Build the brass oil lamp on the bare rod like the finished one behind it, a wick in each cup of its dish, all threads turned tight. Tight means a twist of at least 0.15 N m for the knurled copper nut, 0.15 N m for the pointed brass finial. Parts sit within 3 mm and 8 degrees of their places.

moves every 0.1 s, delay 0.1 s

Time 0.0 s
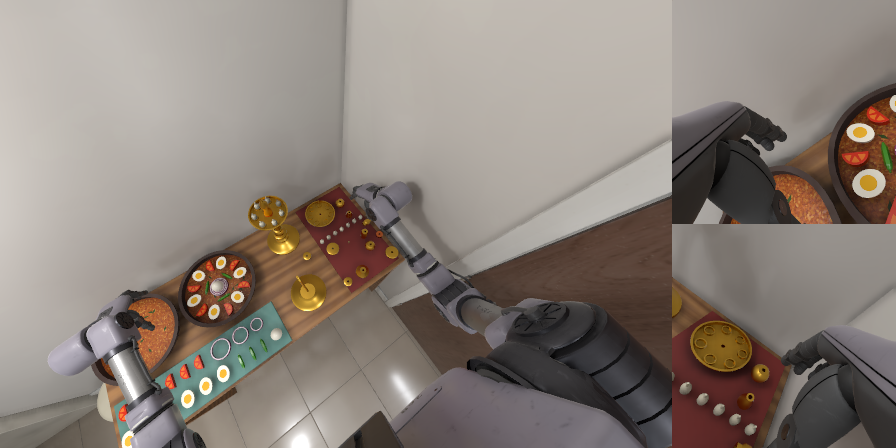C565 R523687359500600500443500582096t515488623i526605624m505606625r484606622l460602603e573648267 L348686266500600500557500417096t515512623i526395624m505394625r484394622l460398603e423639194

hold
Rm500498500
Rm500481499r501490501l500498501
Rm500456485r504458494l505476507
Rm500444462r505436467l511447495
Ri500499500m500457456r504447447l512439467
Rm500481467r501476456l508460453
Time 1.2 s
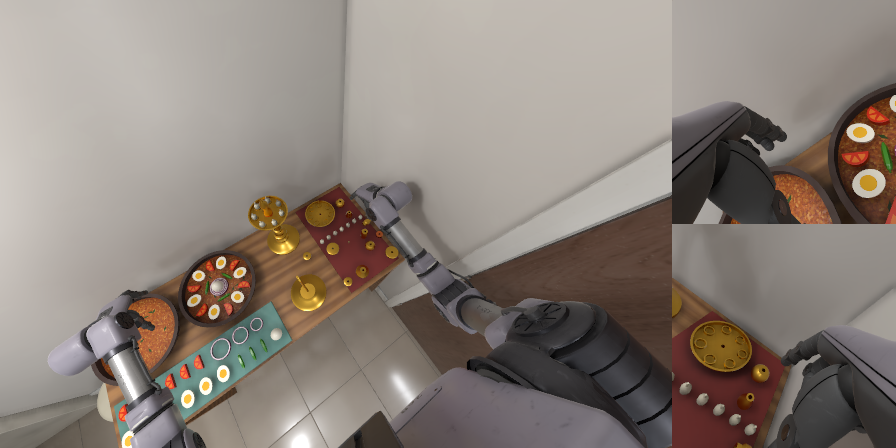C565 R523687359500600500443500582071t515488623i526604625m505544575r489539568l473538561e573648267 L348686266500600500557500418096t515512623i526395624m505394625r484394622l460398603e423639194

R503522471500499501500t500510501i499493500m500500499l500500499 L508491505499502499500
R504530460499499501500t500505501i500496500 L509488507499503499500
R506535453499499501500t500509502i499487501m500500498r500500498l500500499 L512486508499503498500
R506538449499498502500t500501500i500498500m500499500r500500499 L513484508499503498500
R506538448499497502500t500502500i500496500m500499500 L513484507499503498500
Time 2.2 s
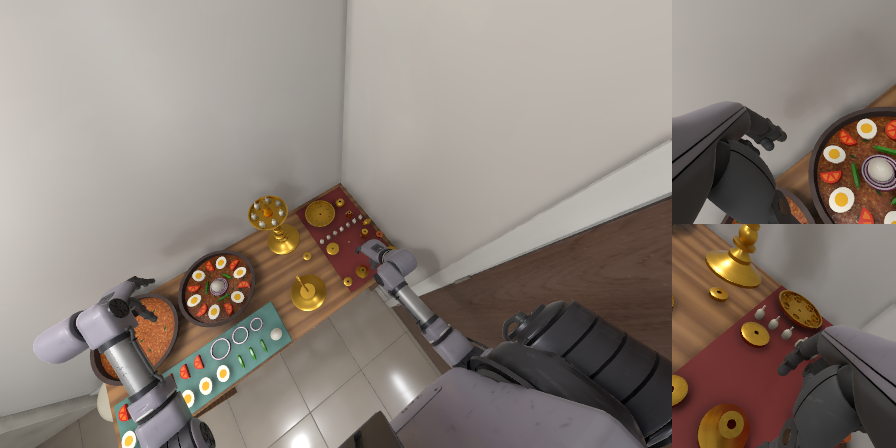C565 R527720314496600498439499580051t515502624i525592626m505544574r489540566l473538559e578649228 L360672272505600497548495412096t515512623i526395624m505394625r484394622l460398603e425640198

R501507491 L506493502499501499500
hold
hold
R500500500
Rt500501500
R497504497t500505500i500497500
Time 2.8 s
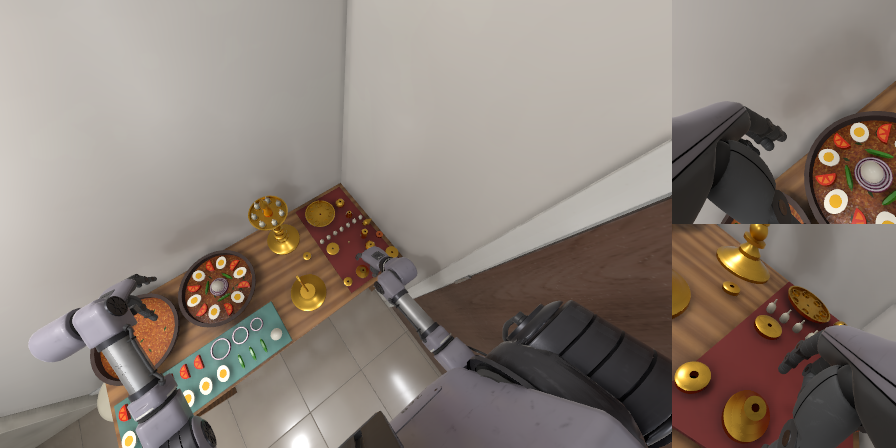C565 R528723310496600498439499580053t515500624i525593626m505543574r489540566l473538560e578649224 L362670273507600496547493412096t515512623i526395624m505394625r484394622l460398603e425640199

R492510491i500495500
R490514489t500501500i500499500
R492515492t500508500i499493500m500500499r500500499l500500499
R495513496t500501500i500498500m500500499r500500499l500500499
R498510498m500501500r500501500l500500501
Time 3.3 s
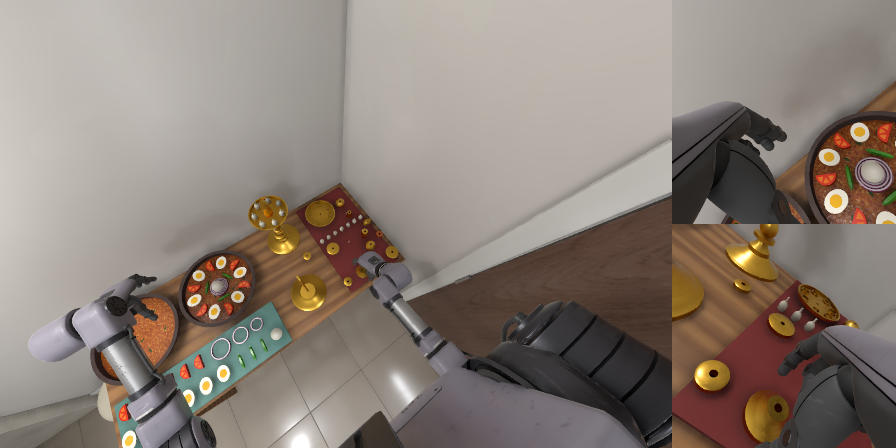C565 R525728307496600498439499579047t515504624i524589626m505543574r489540566l473538559e573649222 L362669273506600496547493412096t515512623i526395624m505394625r484394622l460398603e425640199

R499506499i500502500m500500501r500500501l500500501
R500502500
hold
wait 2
R500502500
R500504500
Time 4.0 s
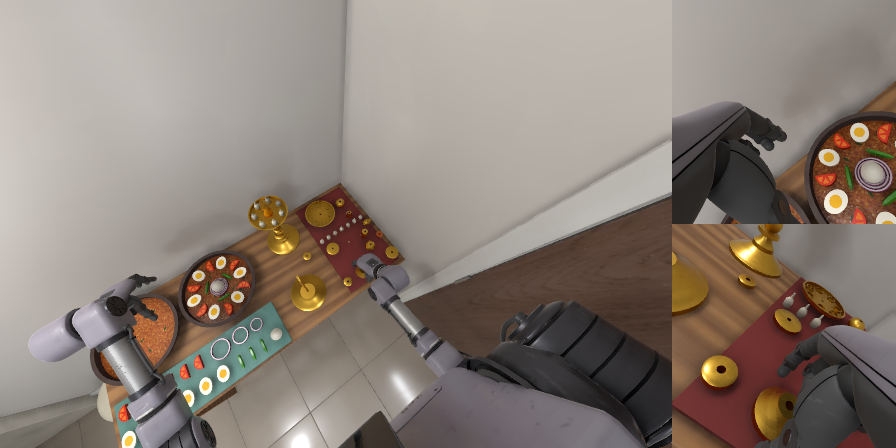C565 R524731306496600498439499580045t515505624i524588626m505544575r489540567l473538560e572649222 L362670273507600496547493412096t515512623i526395624m505394625r484394622l460398603e425640199

R500505501
R500505501
R500504500
R500504500
R500504500
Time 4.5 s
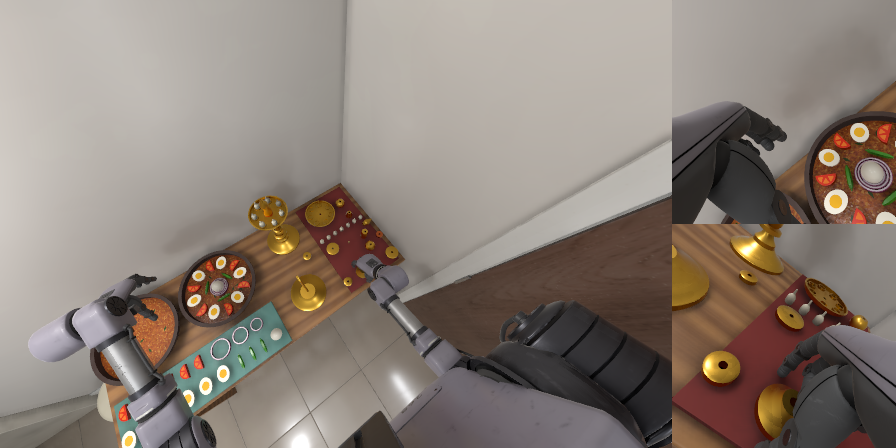C565 R524734306496600498439499579045t515505624i524588626m505544575r489540567l473538560e571650223 L362670273506600496547493412096t515512623i526395624m505394625r484394622l460398603e425640199

R500504500
R500505500
R500500500
hold
hold
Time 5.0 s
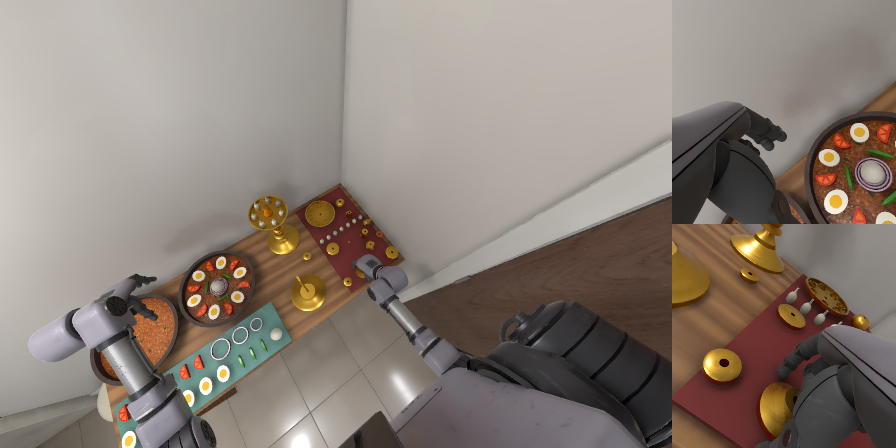C565 R524735306495600498439499579046t515505624i524588626m505544575r489540567l473538560e571650224 L362670273506600496547493412096t515512623i526395624m505394625r484394622l460398603e425640199

hold
hold
hold
hold
R499500501499500501500t500502500i500499500
